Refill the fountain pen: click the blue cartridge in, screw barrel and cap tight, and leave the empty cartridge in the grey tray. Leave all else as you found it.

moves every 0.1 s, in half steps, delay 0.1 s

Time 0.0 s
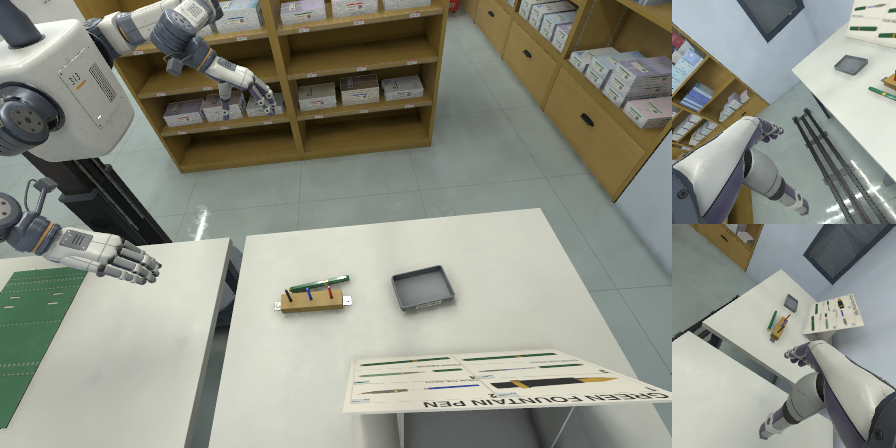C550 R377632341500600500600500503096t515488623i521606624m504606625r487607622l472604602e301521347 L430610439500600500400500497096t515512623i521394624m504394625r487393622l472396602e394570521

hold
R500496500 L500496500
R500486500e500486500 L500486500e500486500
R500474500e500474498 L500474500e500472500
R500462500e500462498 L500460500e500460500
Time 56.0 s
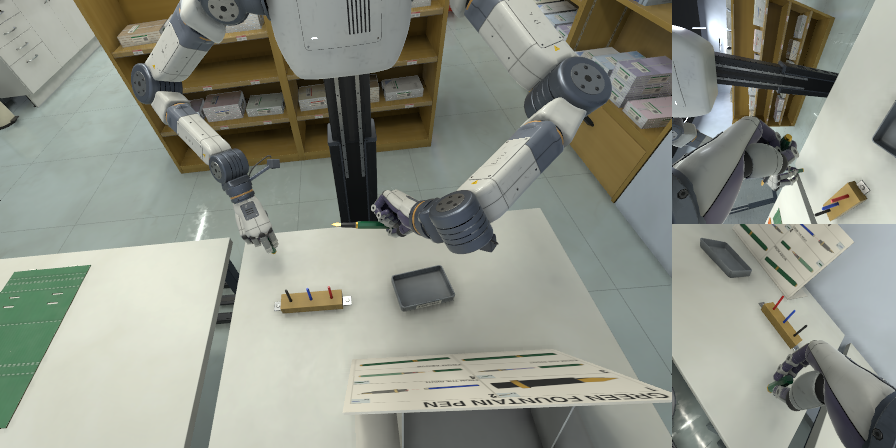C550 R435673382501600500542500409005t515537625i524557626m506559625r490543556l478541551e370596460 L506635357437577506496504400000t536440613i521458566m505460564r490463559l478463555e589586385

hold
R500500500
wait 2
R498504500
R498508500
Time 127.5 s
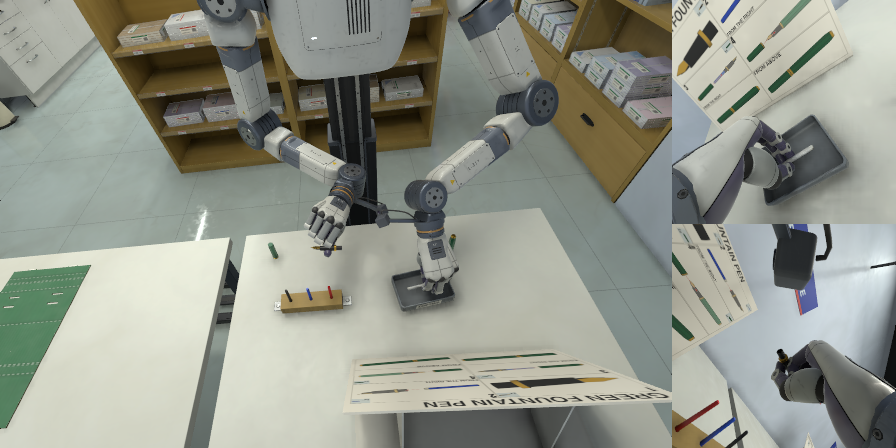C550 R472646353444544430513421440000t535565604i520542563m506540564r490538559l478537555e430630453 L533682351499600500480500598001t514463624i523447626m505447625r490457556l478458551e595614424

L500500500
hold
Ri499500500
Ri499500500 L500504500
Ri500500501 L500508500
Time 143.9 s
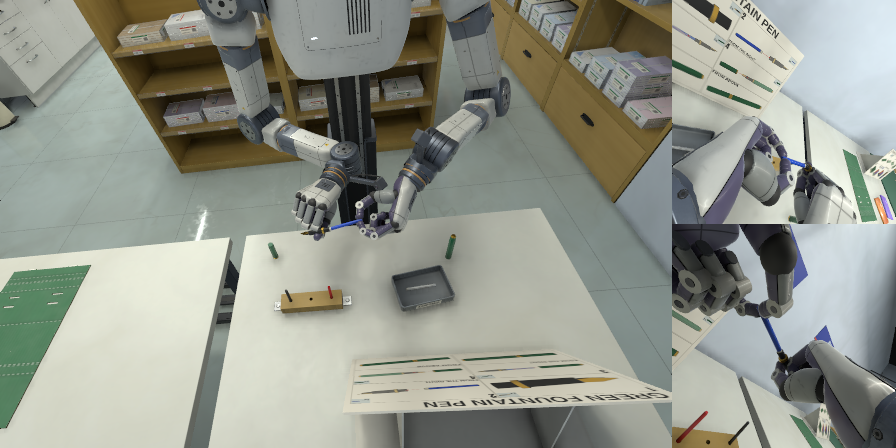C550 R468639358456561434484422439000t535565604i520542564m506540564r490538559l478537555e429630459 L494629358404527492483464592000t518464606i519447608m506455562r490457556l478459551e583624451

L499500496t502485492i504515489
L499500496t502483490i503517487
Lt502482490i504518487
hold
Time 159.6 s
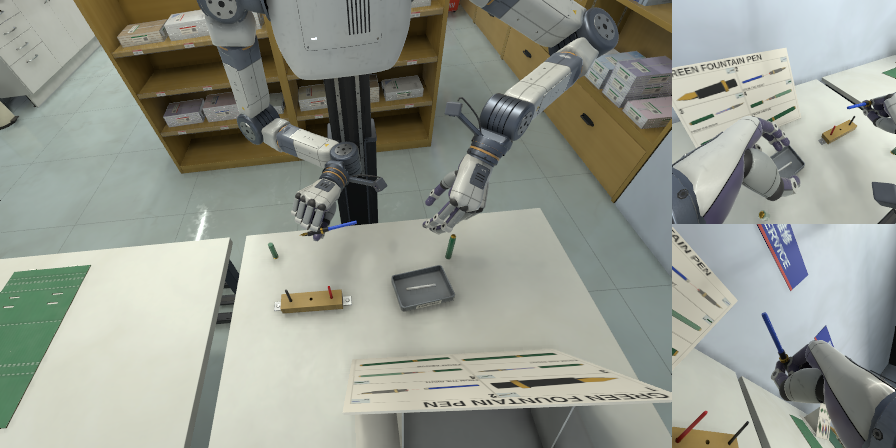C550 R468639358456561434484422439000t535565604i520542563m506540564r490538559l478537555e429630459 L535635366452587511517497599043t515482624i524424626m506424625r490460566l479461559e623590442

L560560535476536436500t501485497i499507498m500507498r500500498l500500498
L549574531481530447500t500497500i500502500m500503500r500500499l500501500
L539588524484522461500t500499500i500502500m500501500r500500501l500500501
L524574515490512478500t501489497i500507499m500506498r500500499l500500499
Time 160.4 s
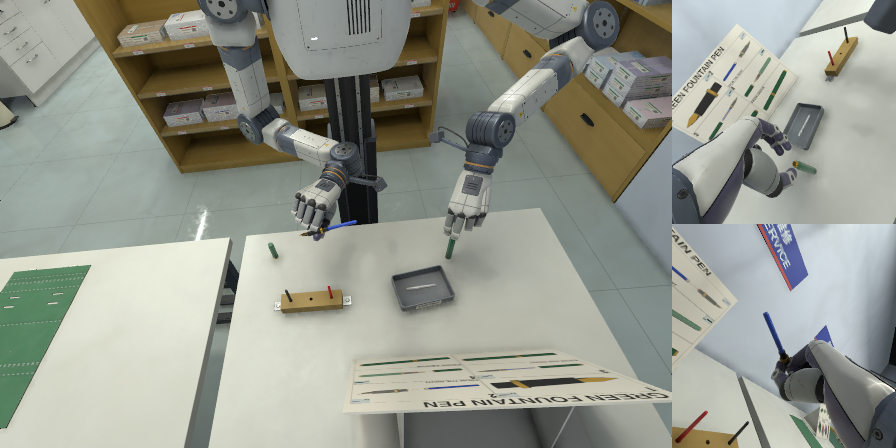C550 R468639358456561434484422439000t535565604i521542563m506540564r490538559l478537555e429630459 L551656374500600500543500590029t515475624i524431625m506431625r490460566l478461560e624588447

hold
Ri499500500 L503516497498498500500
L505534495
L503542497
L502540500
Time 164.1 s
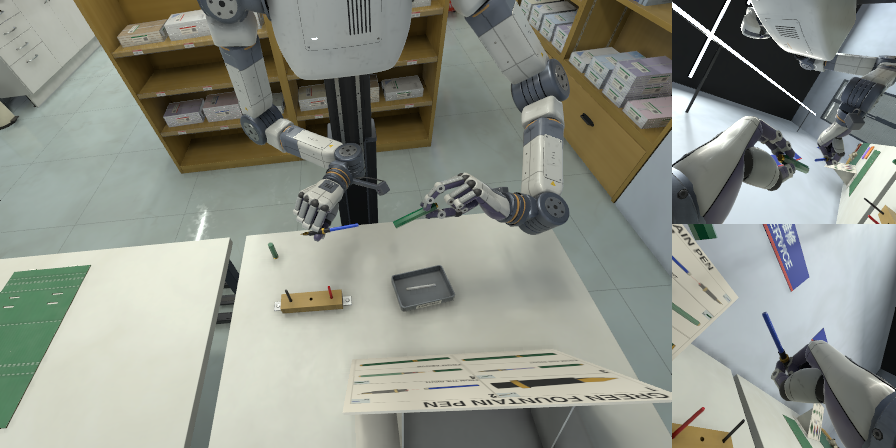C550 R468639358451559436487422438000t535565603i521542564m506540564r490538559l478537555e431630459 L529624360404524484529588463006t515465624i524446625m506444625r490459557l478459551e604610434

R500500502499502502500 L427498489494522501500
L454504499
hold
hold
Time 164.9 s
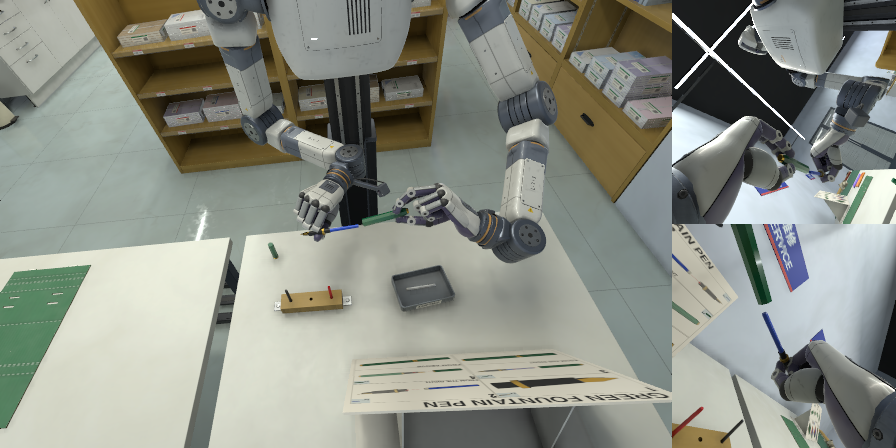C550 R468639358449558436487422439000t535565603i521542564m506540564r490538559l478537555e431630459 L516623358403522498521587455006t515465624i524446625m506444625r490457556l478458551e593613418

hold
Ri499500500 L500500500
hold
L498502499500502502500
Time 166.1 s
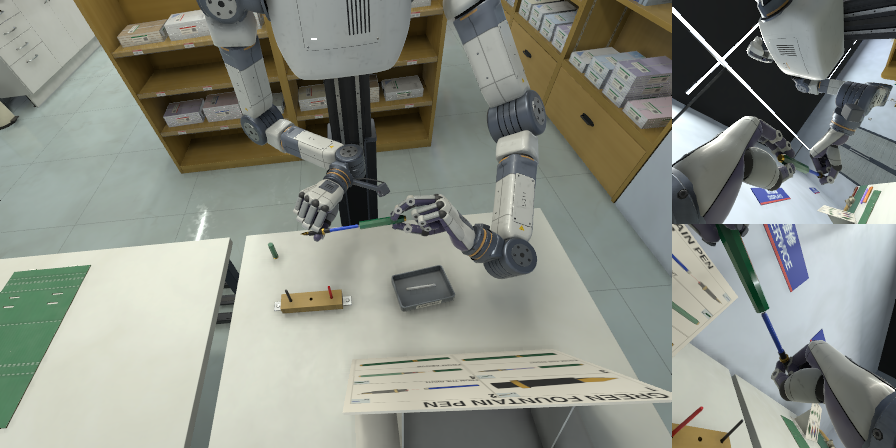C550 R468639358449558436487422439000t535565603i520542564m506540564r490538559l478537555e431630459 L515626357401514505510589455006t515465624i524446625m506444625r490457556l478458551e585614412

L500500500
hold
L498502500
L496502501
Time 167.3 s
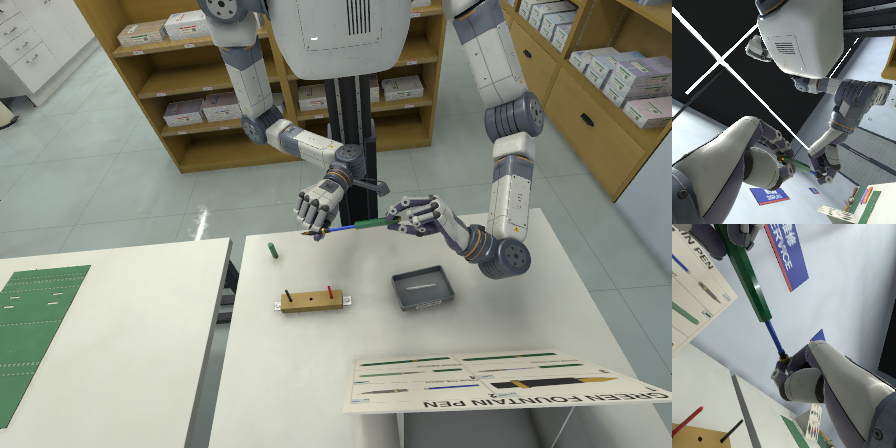C550 R468639358449558436487422439000t535565603i520542564m506540564r490538559l478537555e431630459 L513627357401514505511589455006t515465624i523445625m506443625r490457556l478458551e584614412

hold
L484504500513498501500
L469506501527496500500
L461508501535494500500
L461508501535494500500
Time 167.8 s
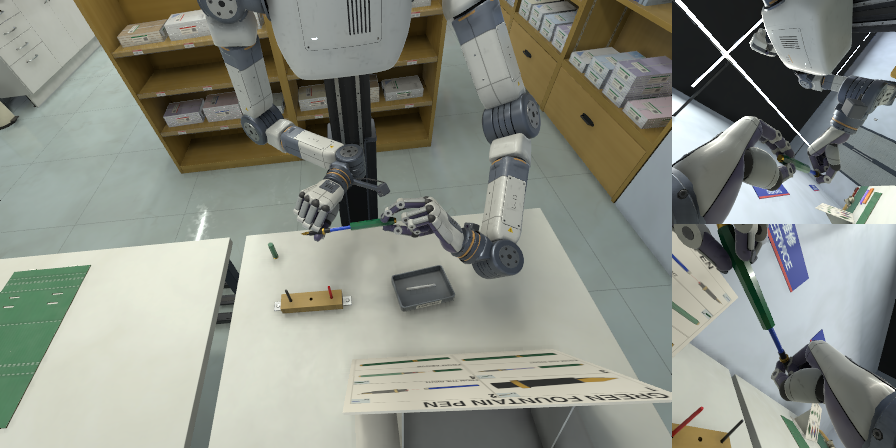C550 R468639358449558436487422439000t535565603i520542564m506540564r490538559l478537555e431630459 L509627357401514505511592463006t515465624i523445625m507443625r490457556l478458551e583616413

L461506501533494502500
L466506502531494501500
L478504501520496499500
hold
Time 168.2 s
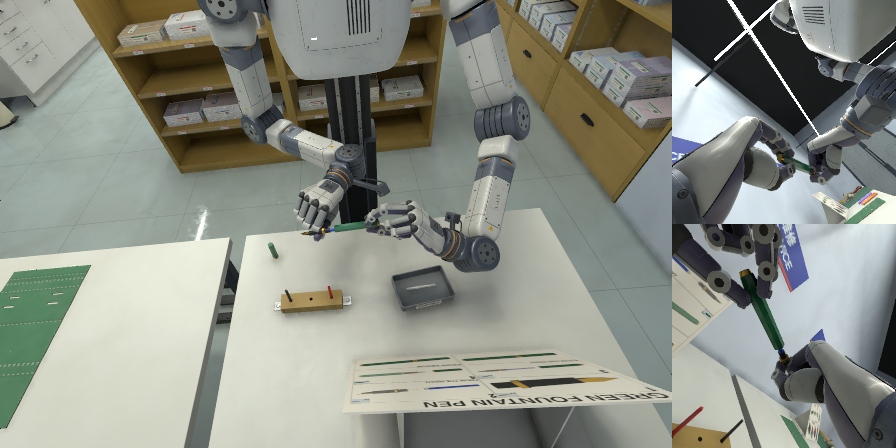C550 R468639358449558436487422439000t535565603i520542564m506540564r490538559l478537555e431630459 L501629357401512504512599487006t515465624i523445625m507443625r490457556l478458551e580619417

hold
Lt502484494
hold
Ri500500499 L498500500
L494500499
L492500500
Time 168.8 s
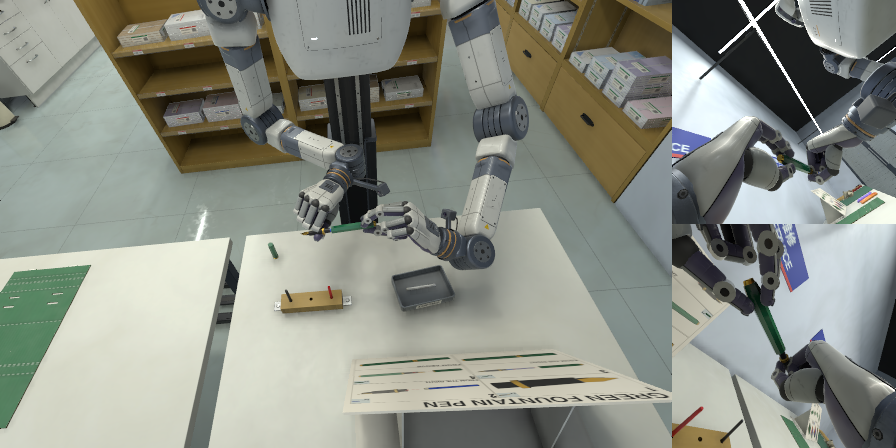C550 R468639358449558436487422439000t535565603i521542563m506540564r490538559l478537555e431630459 L500629357401513504512599491006t515465624i523445625m507443625r490457556l478458551e580619418

L492500500
Ri499499500 L490502500
L488502501
R502500500 L502500500
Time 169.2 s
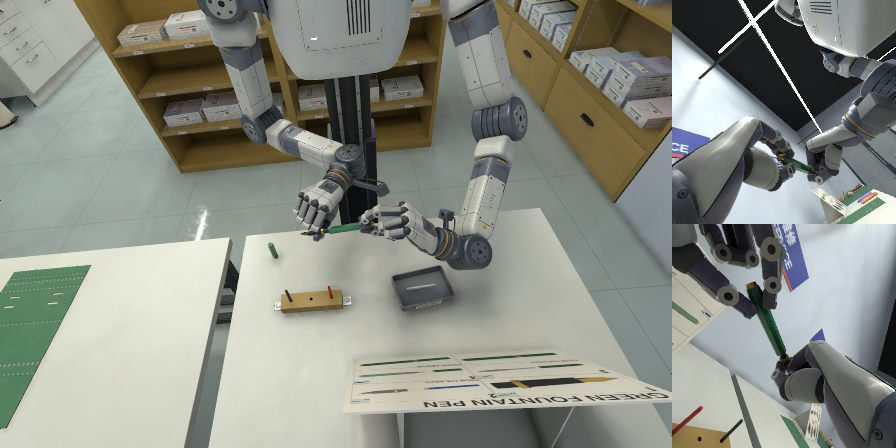C550 R468640358449558436487422439000t535565603i521542563m506540564r490538559l478537555e431630459 L499629357401513504512599491006t515466624i523445625m506443625r490457556l478458551e579619418

hold
Ri499500500
hold
hold
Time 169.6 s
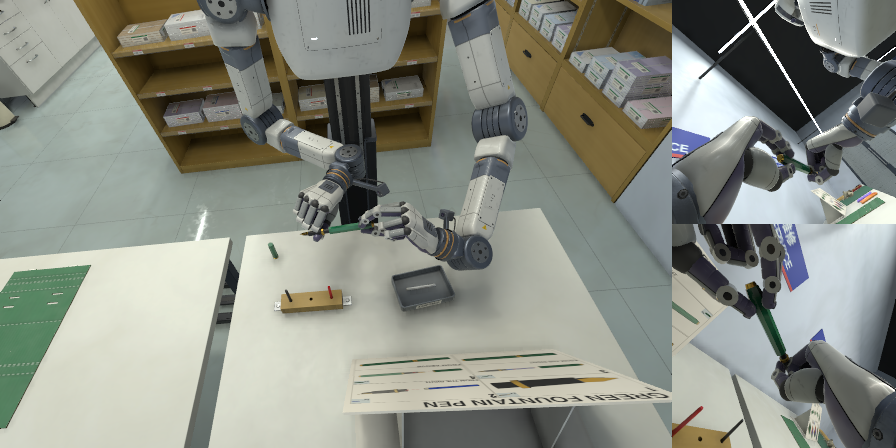C550 R468640358449558436487422439000t535565603i521542564m506540564r490538559l478537555e431630459 L499629357401513504512599491006t515466624i523445625m507443625r490457556l478458551e580619418

hold
L498500500508500500500
L498500500529496499500
L499500502547494499500
L499500502553492499500
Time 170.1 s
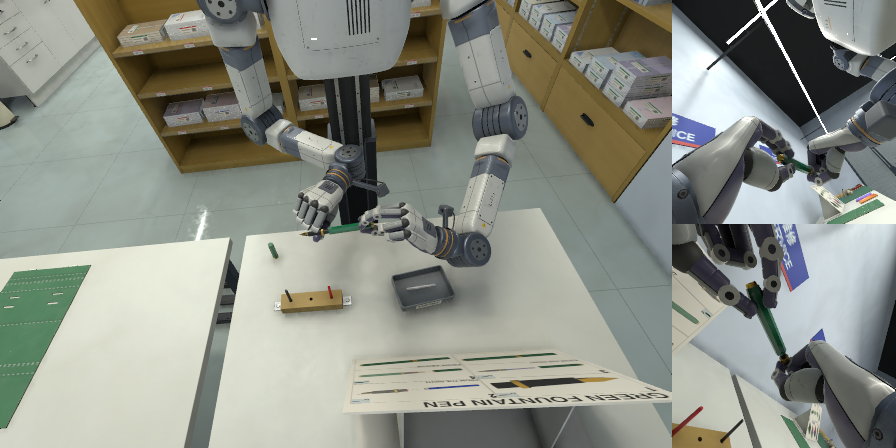C550 R468640358449558436487422439000t535565604i521542564m506540564r490538559l478537555e431630459 L499629357401513504513599504006t515466624i523445625m507443625r490457556l478458551e580620419

L498500500555492499500
L498500500555492497500
L498500500555494497500
L498500500555492499500
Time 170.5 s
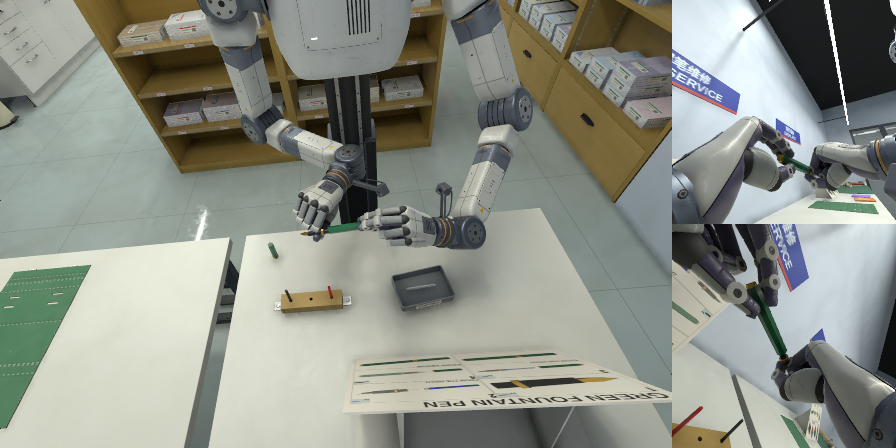C550 R468640358449558436487422439000t535565604i521542564m506540564r490538559l478537555e431630459 L499629357401513504513589543006t515466624i523445625m507443625r490457556l478458551e586620428

L498502500555492499500
L499502502555492497500t501484495i499508497m499508496
L499500502555494497500
L498500500555494497500
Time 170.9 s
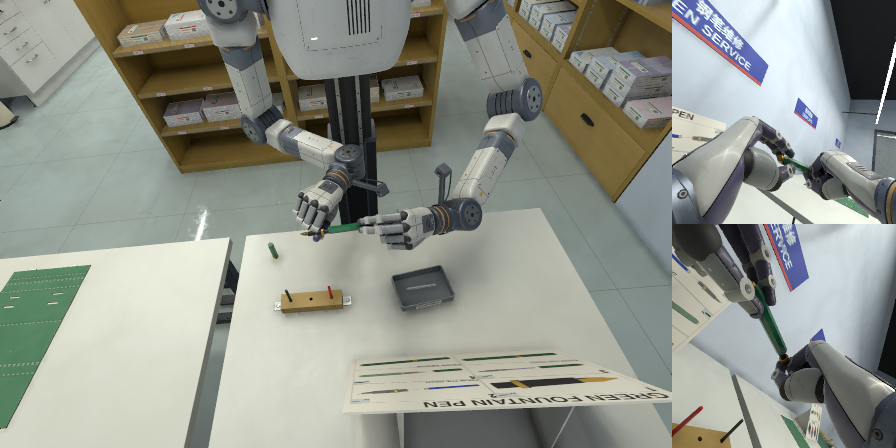C550 R468640358449558436487422439000t535565604i521542564m506540564r490538559l478537555e431630459 L499629357401512504511565575006t515466624i524446625m506443625r490457556l478458551e593618434

L498500500547494499500
L498500500527496500500
hold
Ri499501500
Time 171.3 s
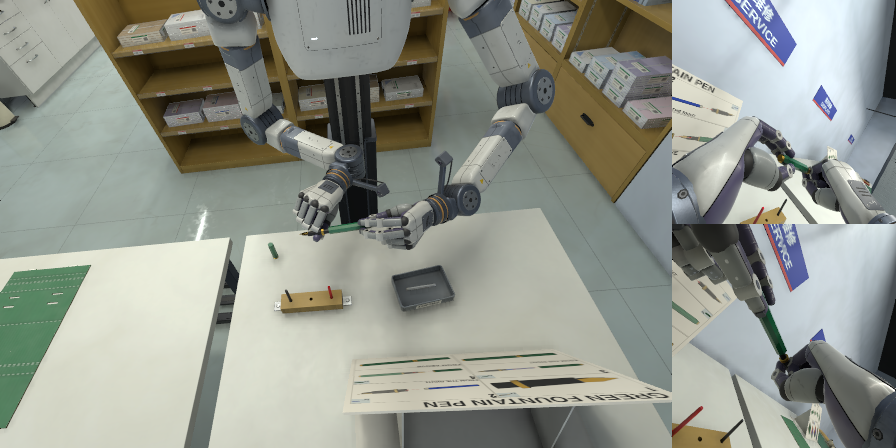C550 R468640358449558436487422439000t535565604i521542564m506540564r490538559l478537555e431630459 L499629357401512504509542590006t514466624i524446625m506444625r490457556l478458551e599615436

hold
L498500500
Ri499500500 Lt503483494
hold
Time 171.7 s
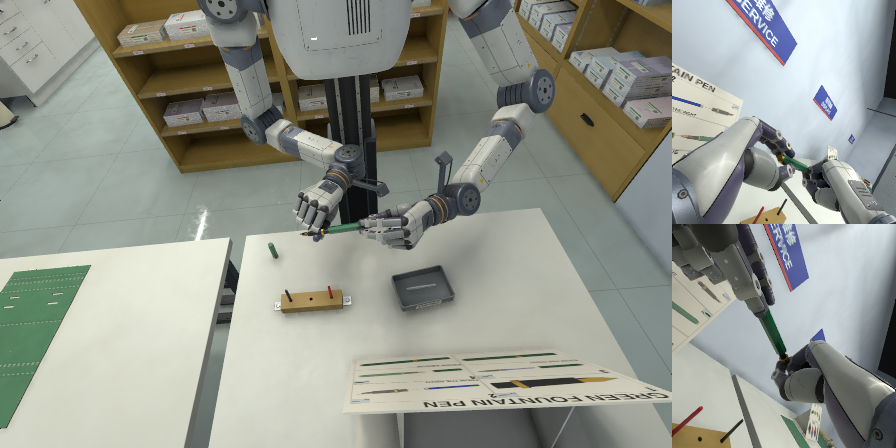C550 R468640358449558436487422439000t535565604i520543563m506540564r490538559l478537555e431630459 L499629357401512504508542590006t514466624i524446625m506444625r490457556l478458551e599614436

hold
Ri499499500 L498500500487502499500
L498500500457506500500
L498500499429508503500
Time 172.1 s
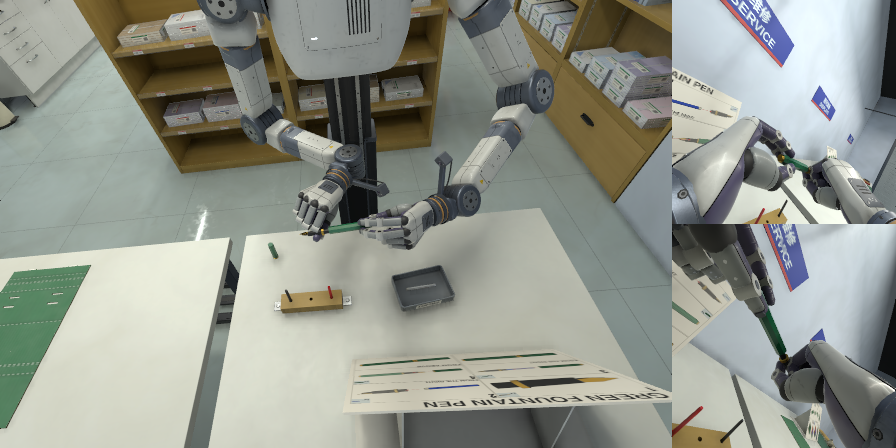C550 R468640358449558436487422439000t535565604i520542563m506540564r490538559l478537555e431630459 L499629357401513504509548587006t515465624i524446625m506444625r490457556l478458551e598615436

L496500499417510504500
R500500500 L496500501417510504500
L500500500417510504500
L500502500416510502500
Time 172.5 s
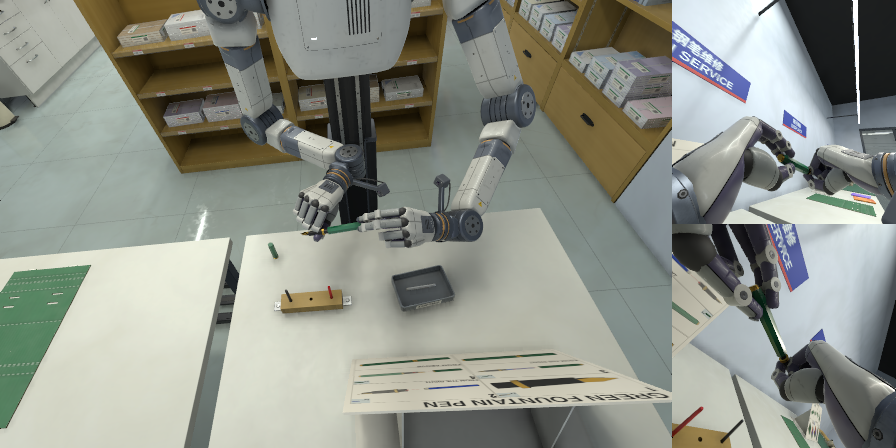C550 R468639358449558436487422439000t535565604i520542564m506540564r490538559l478537555e431630459 L499629357401512503512588546006t515465624i524446625m506444625r490457556l478458551e589620431

L498500499418510501500
L498500499437510503500
L498500499490504500500
Ri500500499 L496500501533496498500
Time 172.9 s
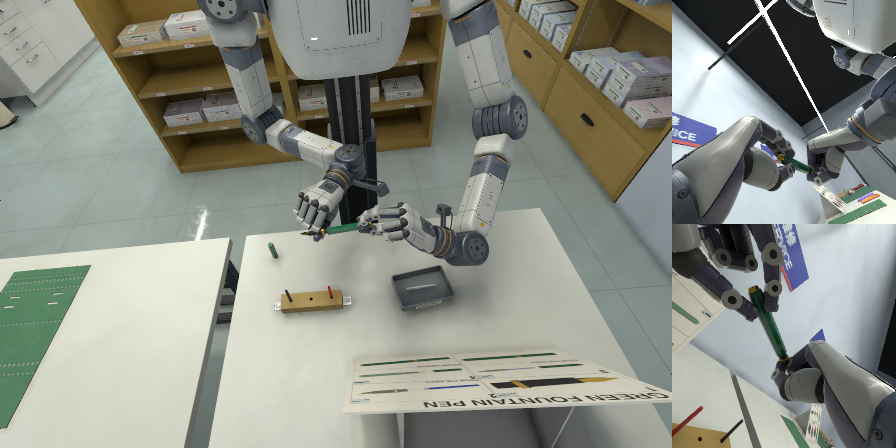C550 R468640358449558436487422439000t535565604i520542564m506540564r490538559l478537555e431630459 L498629357401512503512599499006t515465624i524446625m506444625r490457556l478458551e581620420

Ri500500499 L499500502553494497500i497509497
Ri500499500 L499498502553494499500
Ri500499500 L496500501553492499500t504488496i498506497m500506497
L496502499555492499500i499506497m500507496
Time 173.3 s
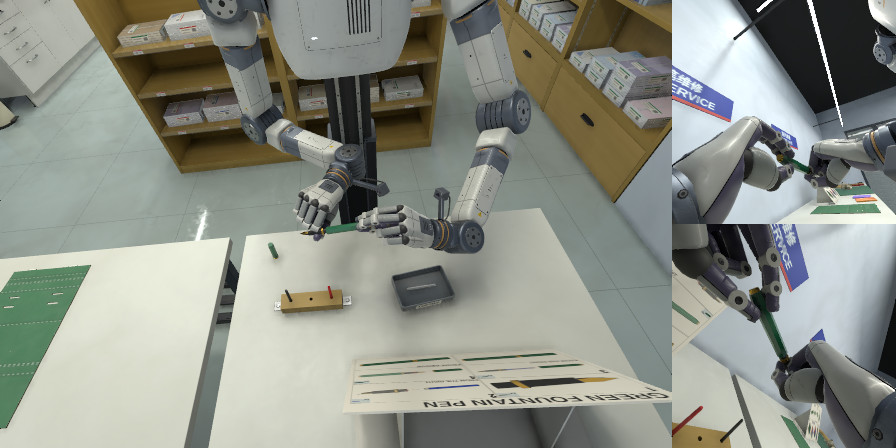C550 R468640358449558436487422439000t535565603i521542564m506540564r490538559l478537555e431630459 L498629357401512504513593534006t512465624i523446625m506443625r490457556l478458551e584620426

Ri499500500 L496502501555494497500t506486495i499507497m500509496
L498500500555494497500t507483495
Rt496515480i499499499 L498500500555492497500
L499500502555492499500m499510496
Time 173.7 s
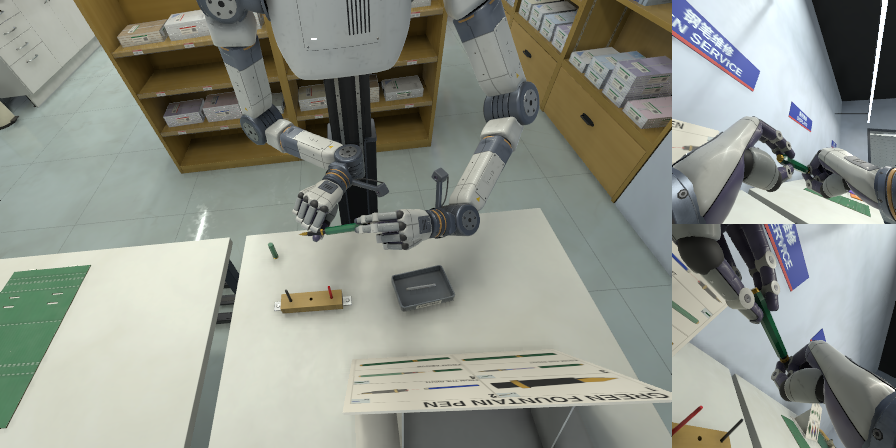C550 R468640358449558436487422439000t534565604i521543565m506540564r490538559l478537555e431630459 L497629357401513504512572568006t512465624i524447625m507442625r490457556l478458551e591619432

Ri499499498 L498500500555492499500t508484495
L498500500547494499500
L496500501526496498500
Rt496516480i498498497
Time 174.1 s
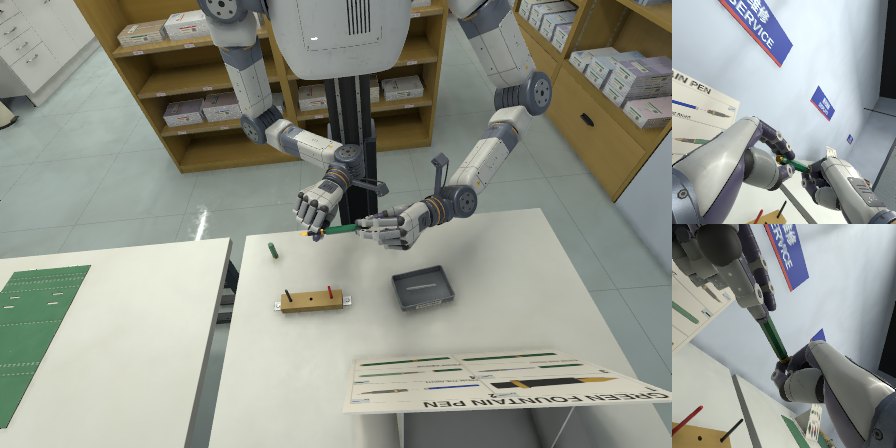C550 R468640358449558436487422439000t534564604i521543565m506540564r490538559l478537555e431630459 L497629357401512504509544590005t514465624i523450624m507441626r490457556l478458551e597615436

Lt507483494i499503499m499512495
hold
hold
Ri499498496 L498500500451508502500
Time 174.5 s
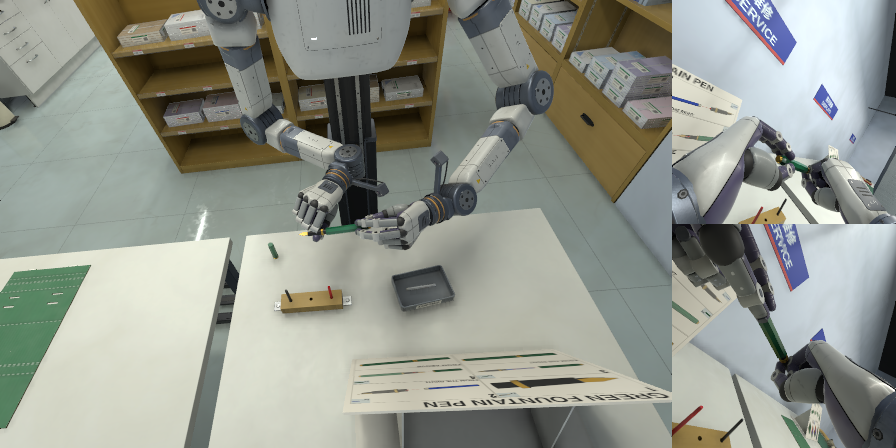C550 R468640358449558436487422439000t535564604i520543565m506540564r490538559l478537555e431630459 L497629357401513503508542590005t514465624i523449624m507441626r490457556l478458551e598615436

L497502503404514505500
L497504503382516504500
L496504501380516505500
L496506501378518505500t501484494m499510495
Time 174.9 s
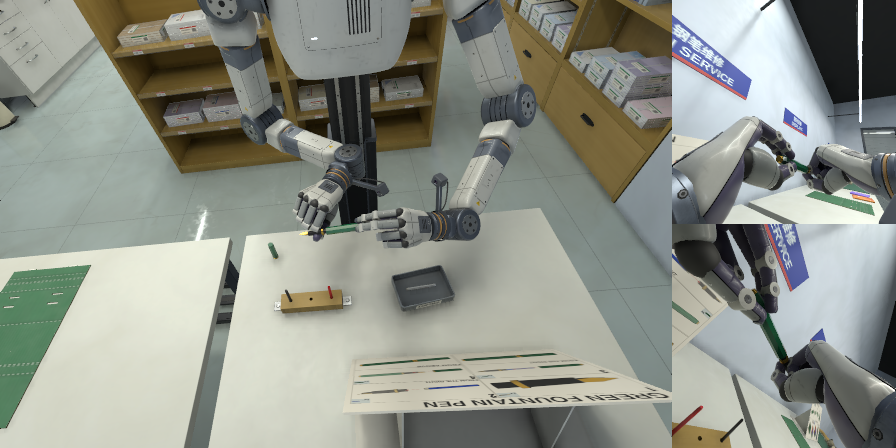C550 R468640358449558436487422439000t535564604i520541563m506540564r490538559l478537555e431630459 L497630357401513503513588546004t519465624i524448625m506443625r490457556l478458551e589620431

L496506501378518505500
Ri499499498 L498504500377518503500
Ri499500500 L498504500379518503500t497485495i498506498m500508496
Rt496516479 L498504499380518505500
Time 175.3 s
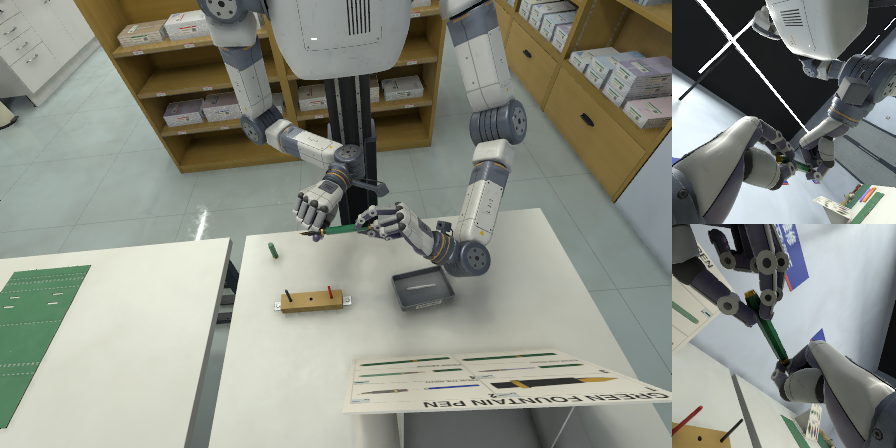C550 R468640358449558436487422439000t535565603i520540561m506540564r490538559l478537555e431630459 L497631357401513503511591461003t520464624i524447625m505444625r490457556l478458551e577618413

Ri500501501 L498502499380520505500
Ri500501502 L497502497379518503500
Ri500502502 L497502497377518503500t496485495i499505498
L499502496377518503500
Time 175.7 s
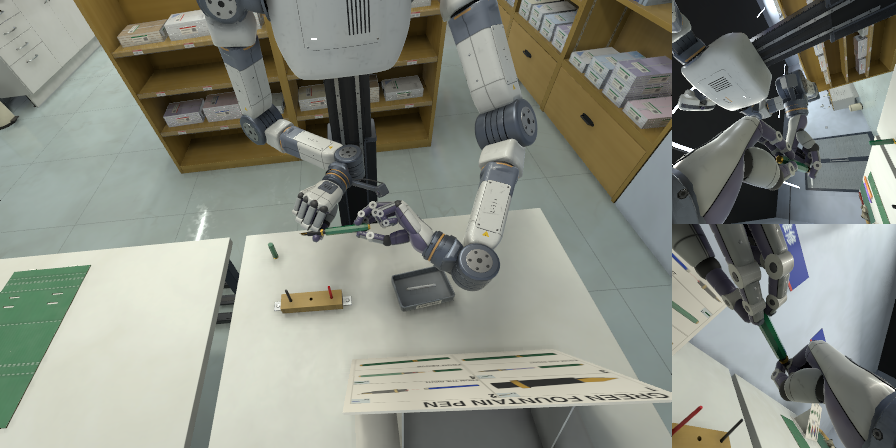C550 R467640358449558436487422439000t535565603i520540561m506540564r490538559l478537555e431630459 L497631357401513503501530404004t519465624i523448625m505444625r490457556l478458551e576611401

Ri500502502 L499500496377518503500
Ri500501502 L497498497377518503500
L497498497382518504500
Ri500500503 L497498497380518505500t496484494i499504498e546500538
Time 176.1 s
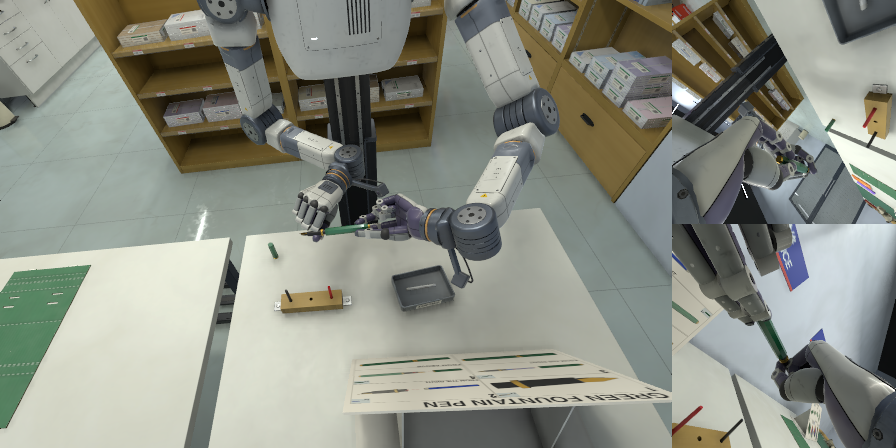C550 R467640358449558436487422439000t535565604i520542561m506540564r490538559l478537555e431630459 L497631356401514503490445417004t518465624i524448625m505444625r490457556l478458551e585607401

L498496499382516504500
Ri500501503 L498496499380516505500
Rt496515479 L498496499380516505500
Ri500502503 L498496500380516505500
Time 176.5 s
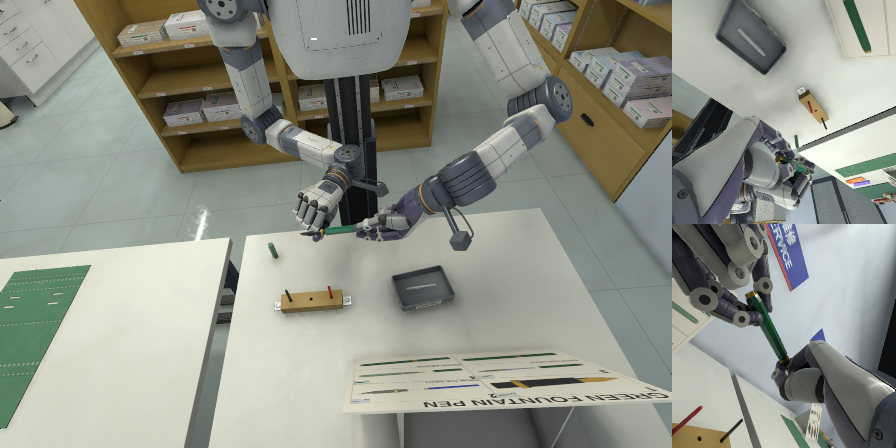C550 R467640358449558436487422439000t535565604i521541562m506540564r490538559l478537555e431630459 L497631356401513504487402489004t516465624i523449624m505443625r490457556l478458551e595607411

Ri500502504 L499496502387514503500
L499496502426508501500
Ri500502504
Ri500501504 L498502499t496485494i499503499m500510495
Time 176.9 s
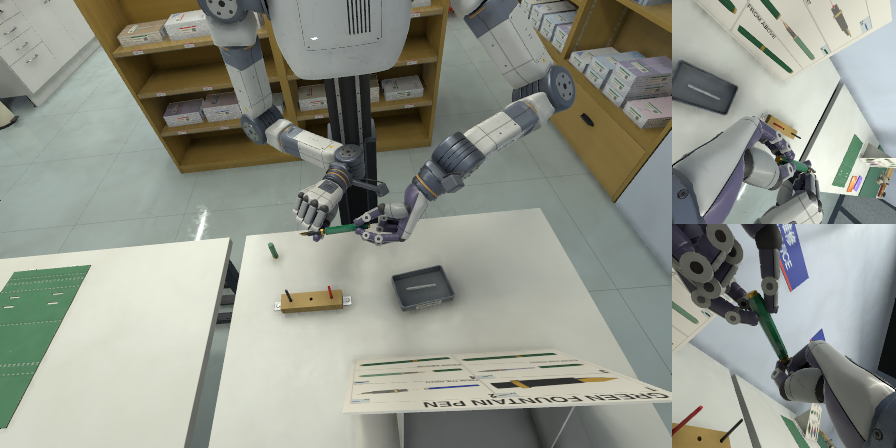C550 R468640358449558436487422439000t535565604i521542563m506540564r490538559l478537555e431630459 L497630356401513503490415551004t516465624i523449624m505443625r490457556l478458551e602608424

L498502499500500500500
Ri499501504 L498502499
Rt495514480i499501503
hold
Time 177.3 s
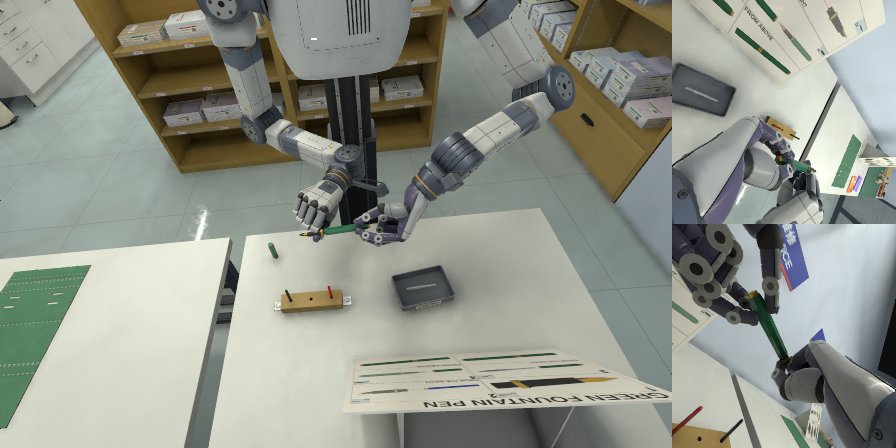C550 R468640358449558436487422439000t535565604i521542565m506540564r490538559l478537555e431630459 L497630356401513503490415552004t515465624i523449624m505442625r490457556l478458551e602608425

hold
hold
hold
Ri499500501
